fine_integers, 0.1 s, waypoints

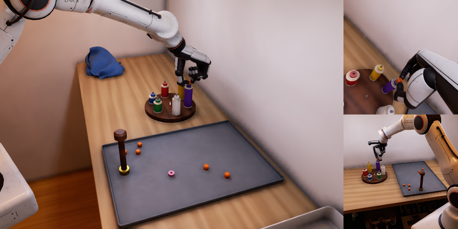R 849 -5 125, 3 -1 -100, 99 -16 3, 1, tips 24 49 155, 26 81 157, 10 62 95, -14 59 86, -30 57 77. Base. Camera 112 -676 603, 58 62 -53, 73 -68 1
84946,-507,12531,23687,20231,336,124,2427,4917,15462,2564,8143,15657,951,6200,9544,-1409,5883,8560,-3026,5688,7749,0,0,0

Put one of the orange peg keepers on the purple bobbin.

84970,-570,12575,23824,20132,361,266,2423,4823,15460,2563,8243,15657,948,6210,9572,-1424,5893,8566,-2963,5686,7753,22,21,0
